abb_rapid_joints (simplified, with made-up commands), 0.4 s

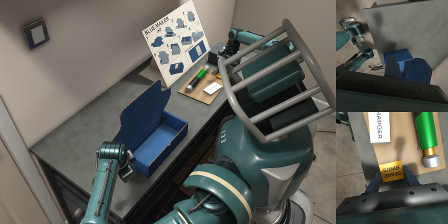R joints 84 73 -100 52 115 -84 -116, 424 -580 25, 0 31 -95, 100 3 1, 58. L joints 83 71 -78 130 94 -73 129, 377 199 130, 17 -34 -92, 92 -28 27, 0. Torso joints 288. Base. Camera -71 588 979, 42 -57 -70, -80 -59 1
T_ROB_R: MoveAbsJ [84.4,73.0,-100.1,52.5,115.1,-83.9,-116.2], v10, fine, tool0;
T_ROB_R: g_MoveTo 57.8;
T_ROB_L: MoveAbsJ [83.4,70.7,-78.4,129.6,93.8,-73.1,129.3], v10, fine, tool0;
T_ROB_L: g_MoveTo 0.0;
Set_torso [287.6];
Set_base [0.0,0.0,0.0];

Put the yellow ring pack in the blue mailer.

T_ROB_R: MoveAbsJ [88.4,74.8,-98.3,56.0,112.3,-87.7,-112.3], v100, fine, tool0;
T_ROB_R: g_MoveTo 55.9;
Set_base [-0.1,-0.2,0.0];
